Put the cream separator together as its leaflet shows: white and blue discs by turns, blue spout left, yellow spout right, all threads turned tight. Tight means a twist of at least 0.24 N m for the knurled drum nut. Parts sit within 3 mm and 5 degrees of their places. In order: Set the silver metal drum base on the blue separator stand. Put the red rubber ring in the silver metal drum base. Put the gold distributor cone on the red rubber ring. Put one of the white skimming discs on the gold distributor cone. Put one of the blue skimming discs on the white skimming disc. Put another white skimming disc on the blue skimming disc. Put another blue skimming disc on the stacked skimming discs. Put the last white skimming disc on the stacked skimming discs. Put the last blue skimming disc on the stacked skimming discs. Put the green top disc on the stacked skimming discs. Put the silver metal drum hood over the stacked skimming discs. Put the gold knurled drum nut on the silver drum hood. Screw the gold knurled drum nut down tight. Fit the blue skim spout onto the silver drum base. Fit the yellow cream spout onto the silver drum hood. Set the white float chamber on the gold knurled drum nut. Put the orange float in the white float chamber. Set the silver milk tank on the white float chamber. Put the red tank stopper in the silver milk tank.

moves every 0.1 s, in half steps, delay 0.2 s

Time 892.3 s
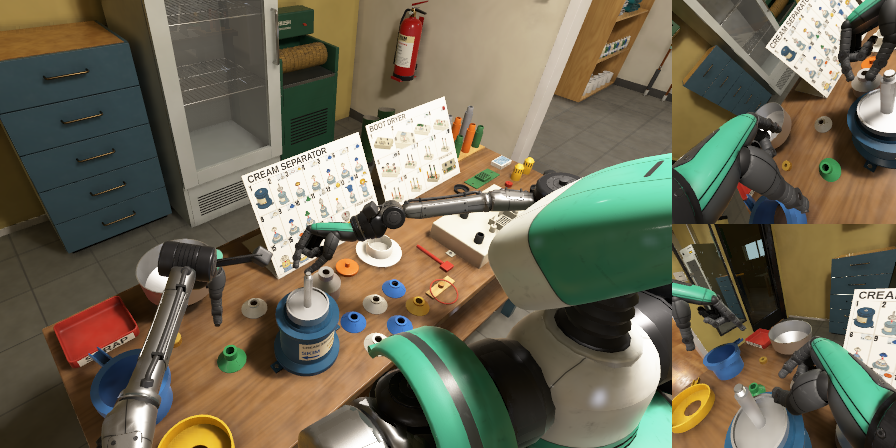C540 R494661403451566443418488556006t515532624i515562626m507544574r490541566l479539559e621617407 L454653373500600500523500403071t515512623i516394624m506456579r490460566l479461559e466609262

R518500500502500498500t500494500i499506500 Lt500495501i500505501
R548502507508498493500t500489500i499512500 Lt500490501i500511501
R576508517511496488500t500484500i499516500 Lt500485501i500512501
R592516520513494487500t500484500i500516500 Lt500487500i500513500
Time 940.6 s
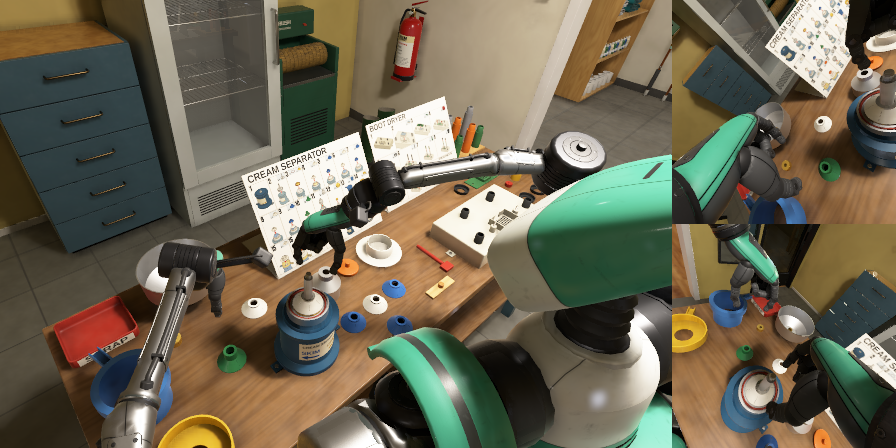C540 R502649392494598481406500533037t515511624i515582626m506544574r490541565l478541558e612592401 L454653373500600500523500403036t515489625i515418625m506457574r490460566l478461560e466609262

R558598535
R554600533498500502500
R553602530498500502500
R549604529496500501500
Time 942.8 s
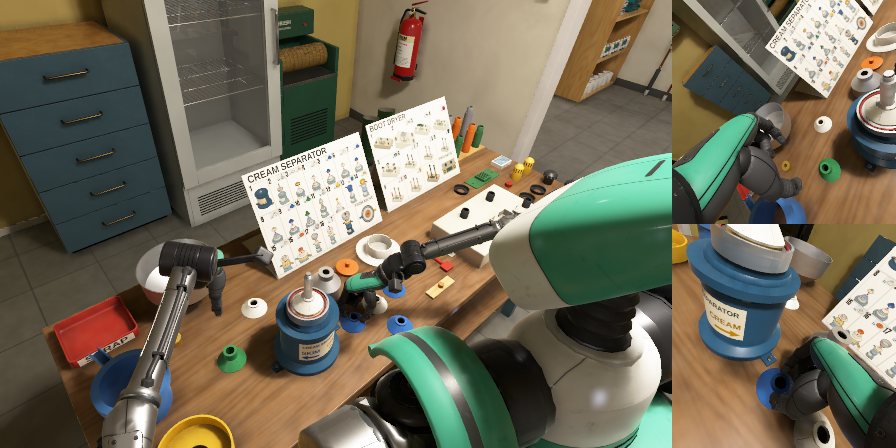C540 R525709408491597475405500532018t515524625i515570626m507544574r490540566l479539559e630625407 L454653373500600500523500403036t515489625i515418625m506457574r490460566l478461560e466609262

R506506493m500500497
R506504493i500495499m500500497r500500497
R506502493m500500497r500500497l501501498
hold
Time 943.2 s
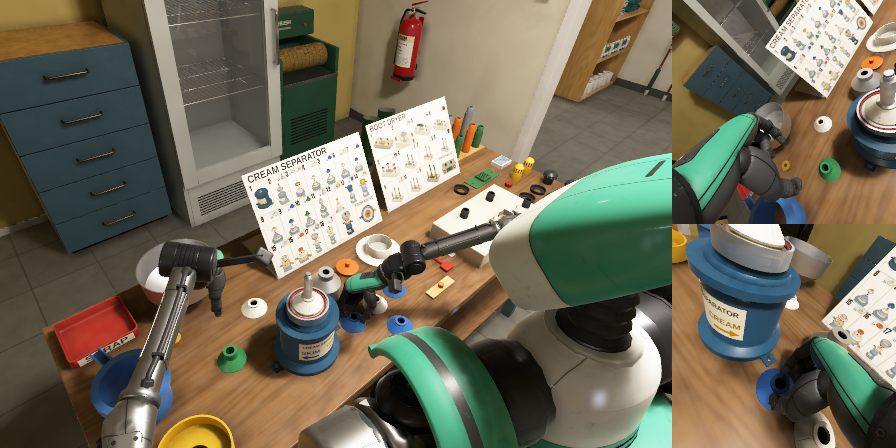C540 R525710409491597475405500532018t516523624i515568625m507544571r490540563l478540557e629626407 L454653373500600500523500403036t515489625i515418625m506457574r490460566l478461560e466609262

R503500495t499505499m500500497r500501498l500501498
R503498495
R503496495
R503494495r500501499e492500500
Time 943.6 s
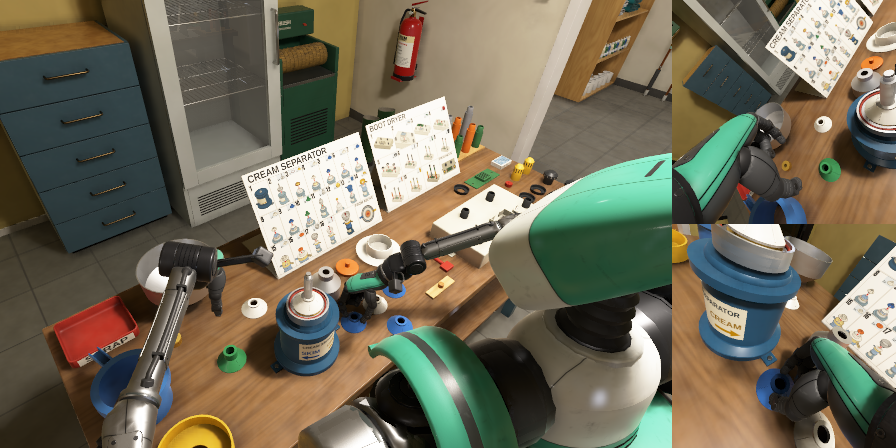C540 R525709408491597475405500533018t515523624i515568625m507544568r490540560l479541554e630625407 L454653373500600500523500403036t515489625i515418625m506457574r490460566l478461560e466609262

R503494495t500504500
R501490494i501496500
R501486494t501504500
R501468494t501505499i501495499
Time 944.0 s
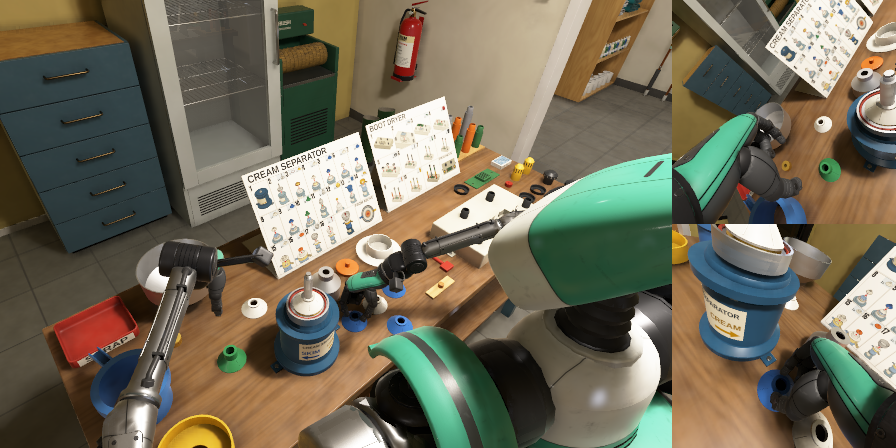C540 R526708408491597475405500533015t515525624i515566625m507544566r490542559l478541554e630624408 L454653373500600500523500403036t515489625i515418625m506457574r490460566l478461560e466609262

R501450494t500506499i500494499
R499428496e502470502
R497416493e500462502
R492402490
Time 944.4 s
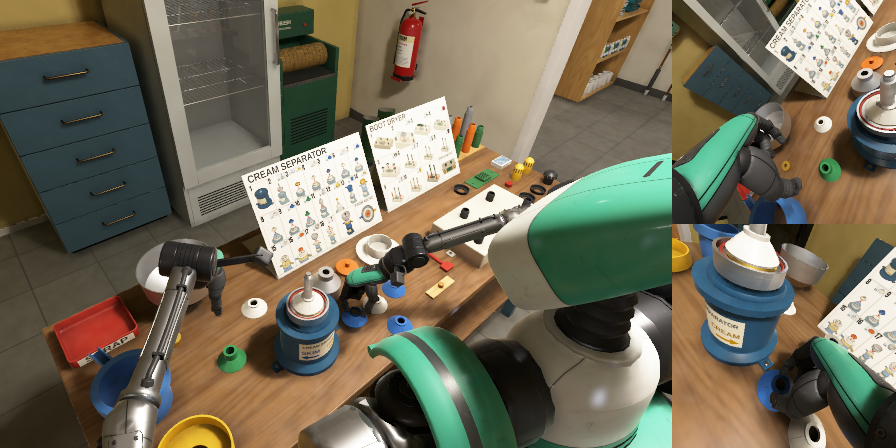C540 R525702409491597476405500533015t515525624i515566625m507544566r490542559l478541554e631621408 L454653373500600500523500403036t515489625i515418625m506457574r490460566l478461560e466609262

R489396487
R483392484
R480394481e482462496
R472396477e473460494
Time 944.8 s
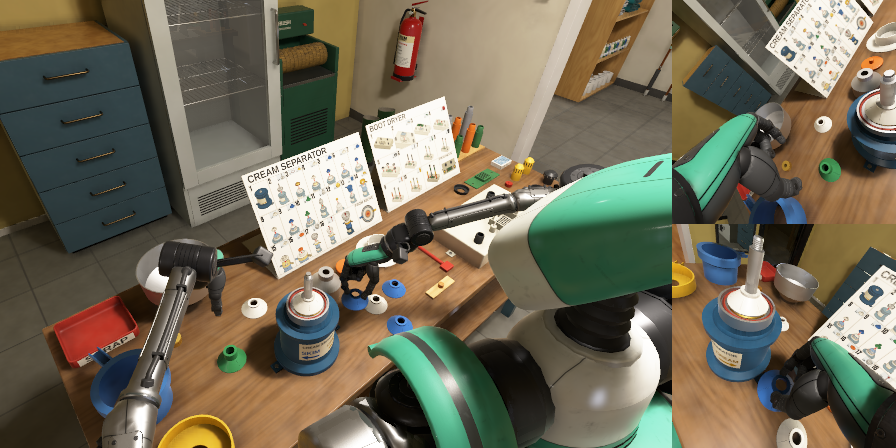C540 R524683408491597476406499533014t515526624i515566626m507544566r490542559l478541554e633611408 L454653373500600500523500403036t515489625i515418625m506457574r490460566l478461560e466609262

R467398474e467464493
R459402470e461470491
R456406468
R447412462
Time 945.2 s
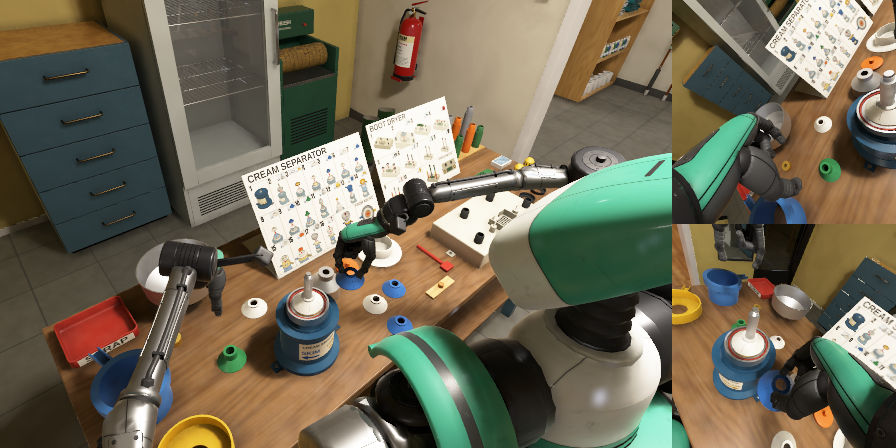C540 R518662404491597476405500533014t514526624i515566626m507544566r490542559l478541554e631601407 L454653373500600500523500403036t515489625i515418625m506457574r490460566l478461560e466609262

R440420458
R431442450e421484478
R431470450e419492476
R449514460
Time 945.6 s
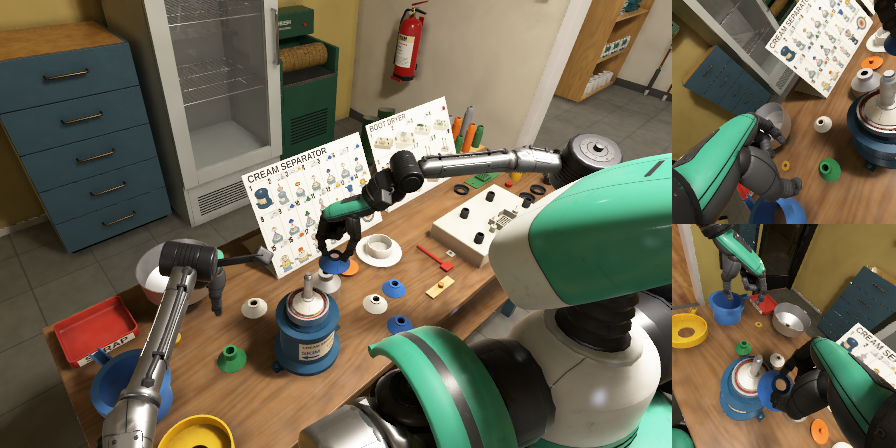C540 R508644397491597475405500533014t514526624i515566626m507544566r490542559l478541554e621594404 L454653373500600500523500403036t515489625i515418625m506457574r490460566l478461560e466609262

R474542480
R493542492
hold
hold
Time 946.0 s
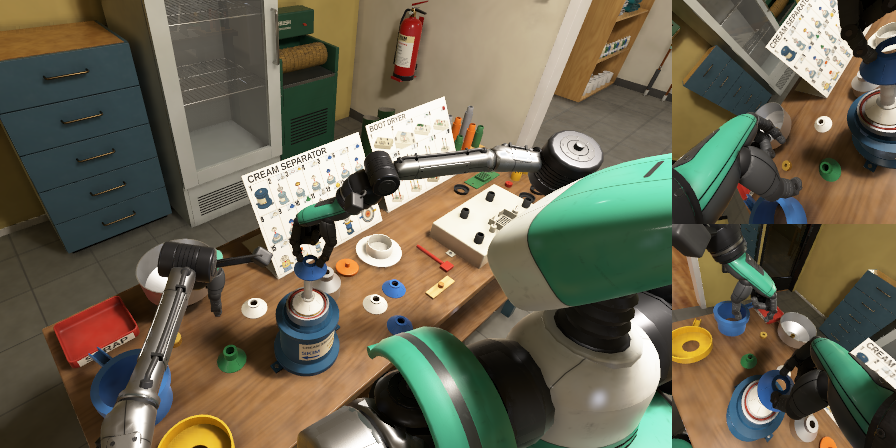C540 R497644390492597475405500533014t514526624i515566626m507544566r490542559l478541554e610592400 L454653373500600500523500403036t515489625i515418625m506457574r490460566l478461560e466609262

hold
hold
R501512494
R502520492498500502500
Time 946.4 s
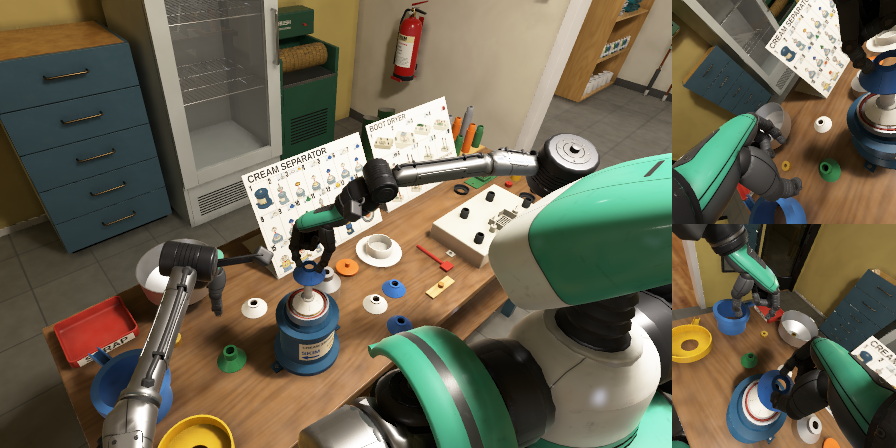C540 R497646390491597475405500533014t514526624i515566626m507544566r490542559l478541554e610593401 L454653373500600500523500403036t515489625i515418625m506457574r490460566l478461560e466609262

R502524492
R501520496
R501518496
R501516496
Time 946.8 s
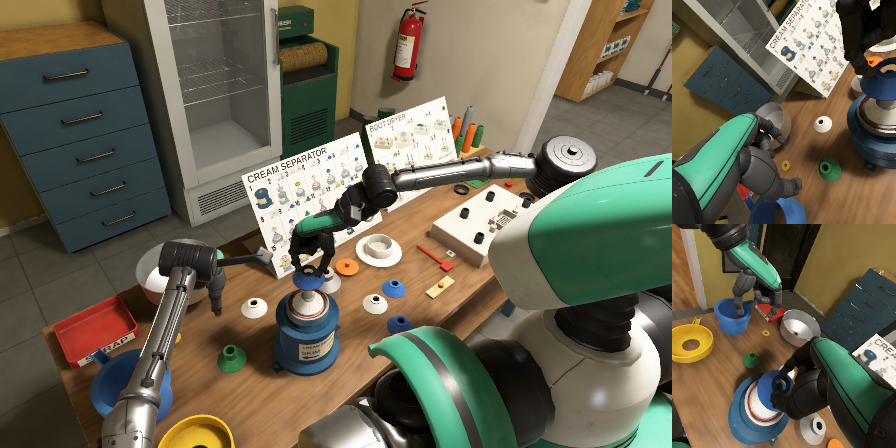C540 R496649389491596474405500533014t514526624i515566626m507544566r490542559l478541554e610595401 L454653373500600500523500403036t515489625i515418625m506457574r490460566l478461560e466609262

R503518497
R503518497
hold
hold
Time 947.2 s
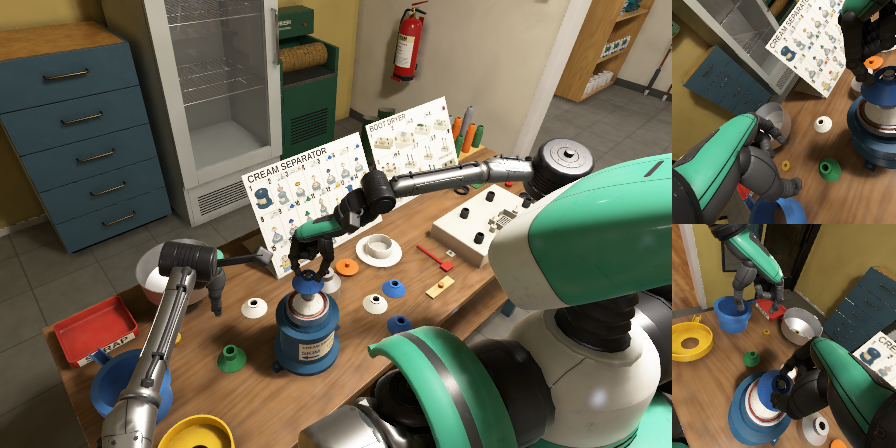C540 R496652389491596474405500533014t514526624i515566626m507544566r490542559l478541554e609596401 L454653373500600500523500403036t515489625i515418625m506457574r490460566l478461560e466609262

hold
R503522497e489520502
R503544497e491524502
R503554497
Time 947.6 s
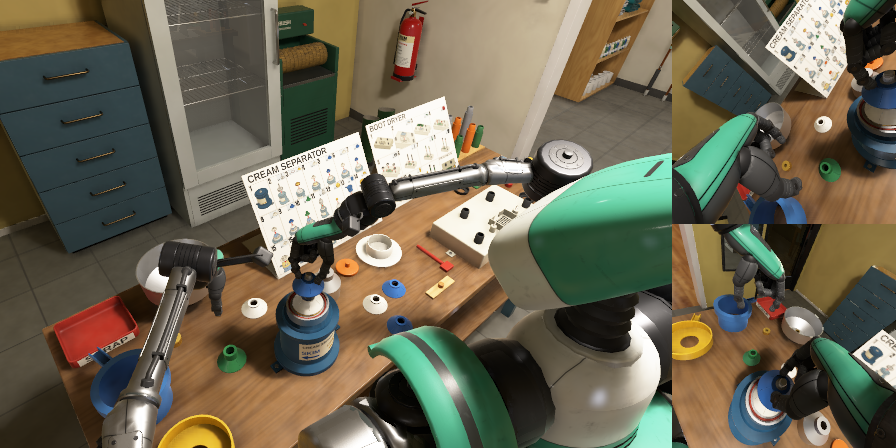C540 R496654389491596474405499533014t514526624i515566626m507544566r490542559l478541554e609597402 L454653373500600500523500403036t515489625i515418625m506457574r490460566l478461560e466609262

R500548498t502505499
R501540496
R503532497
R503518495
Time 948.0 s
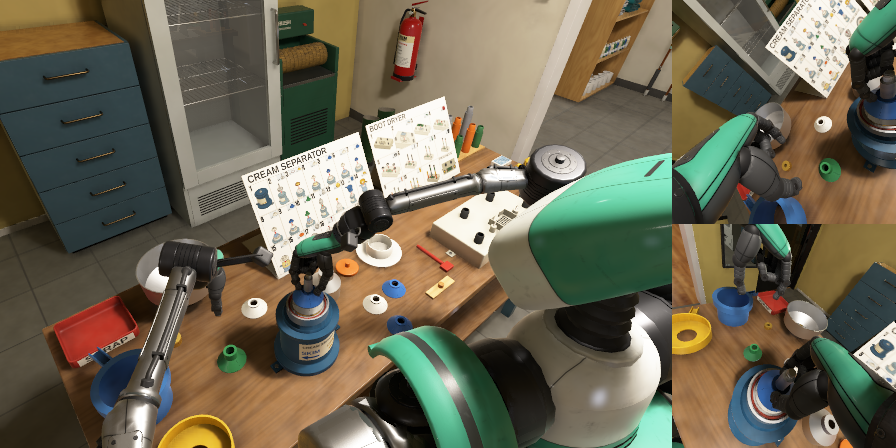C540 R496663389491596474405500533014t515526624i515566626m507544566r490542559l478541554e608599402 L454653373500600500523500403036t515489625i515418625m506457574r490460566l478461560e466609262

hold
R503502497
Rt499505499
hold
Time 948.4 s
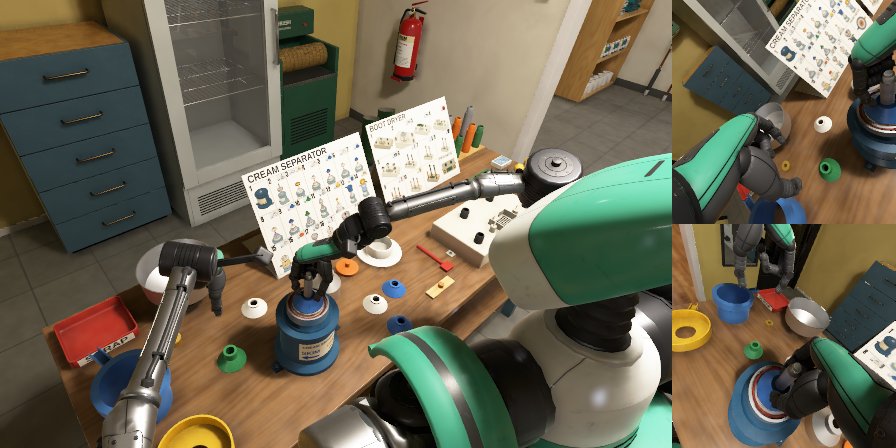C540 R496666389491596474405500533014t516526624i515566626m507544566r490542559l478541554e608601402 L454653373500600500523500403036t515489625i515418625m506457574r490460566l478461560e466609262

hold
R501500496t500504499i501495499
R501498496t500501500i500498500 L502504502
R501496496t500499500i500501500 L504516528501506496500
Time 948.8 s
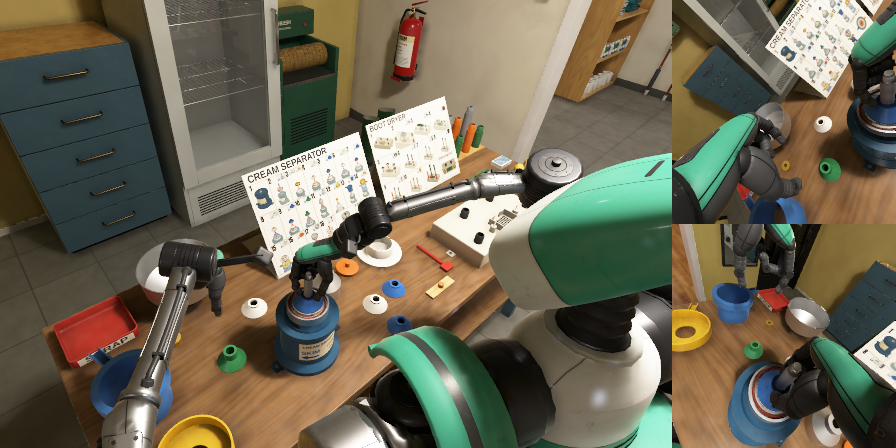C540 R496666389491596474405499533014t515526624i515566626m507544566r490542559l478541554e608601402 L454653373500600500523500403036t515489625i515418625m506457574r490460566l478461560e466609262

R503492497i500501500 L509532559502510490500
R502478498t501498500i500502500 L512554583503514488500
R500460498t501497500i500503500 L513568589503516486500
R501442496t500494500i500507500m500500501r500500501l500500501e498490498 L513576589503516486500
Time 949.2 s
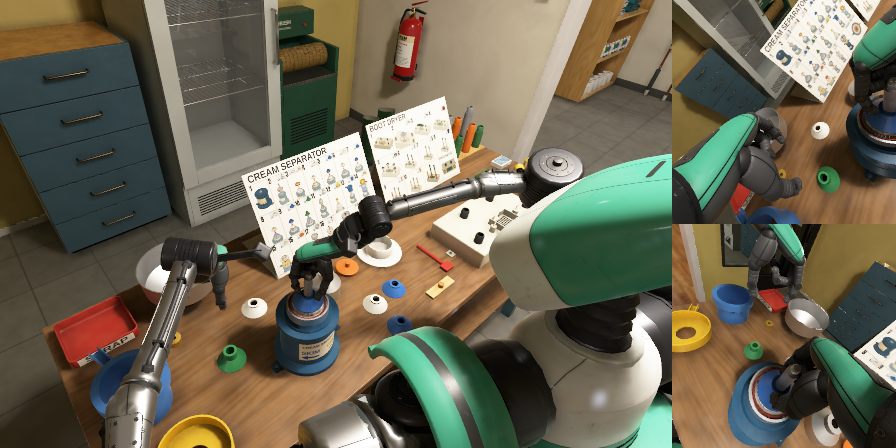C540 R496665389491596474405499533016t515524624i515568626m507544566r490542559l478541554e608601402 L455657381504600501519500402036t515489625i515418625m506457574r490460566l478461560e463611268

R503428497t500489500i500511500m500499503r500500502l500500502e501482496 L514580585503516486500
R507412497t499489500i500512499m500500506l500500503e507476495 L515584581503516488500
R514406501t500493500m500500506r500500502l500500502 L512590576503516488500
R547444510r500500502l500500502 L511594570503516488500
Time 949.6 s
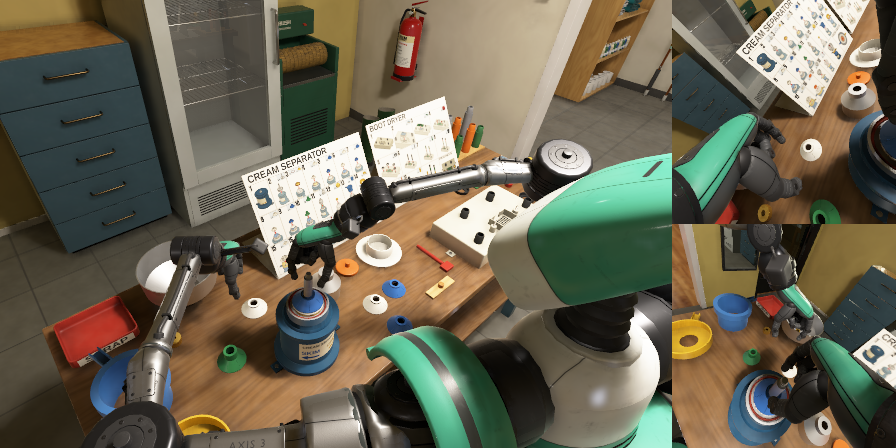C540 R496653389491596474406499533029t516516624i515577626m507543569r490542561l478541555e609596401 L458671400514599500507499400036t515489625i515418625m506457574r490460566l478461560e459620286

R580496520i500501500r500500502 L509598559501514488500
R596536528r500500502e584524527 L507590543500512490500
R596556528r500500502l501499501e581530522 L505578524502508492500
R591568522 L503550505
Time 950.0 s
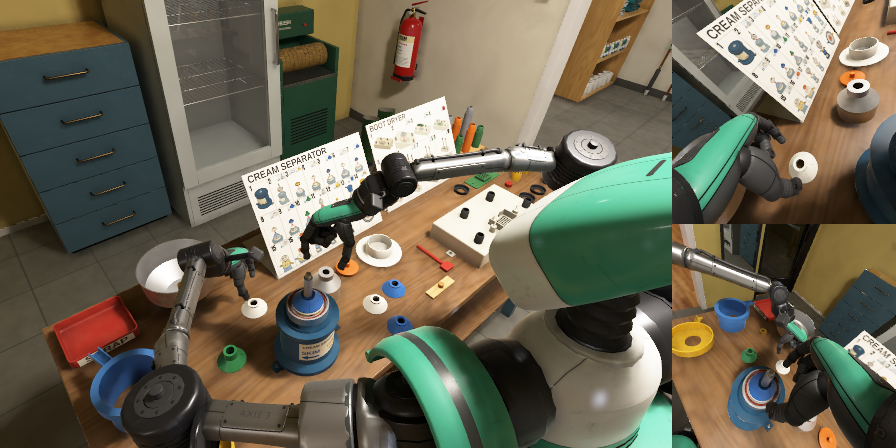C540 R507644392490596475406499533037t515511624i515583625m507543574r490542563l478541557e618592403 L460690414523597498496499400036t515489625i515418625m506457574r490460566l478461560e460630303

R588572520r500499501 L502518498502502498500
R586576519500500498500r500499501l500499501
R584580521e560544505
R580582520m499500501r500499501e559540501 L501500496
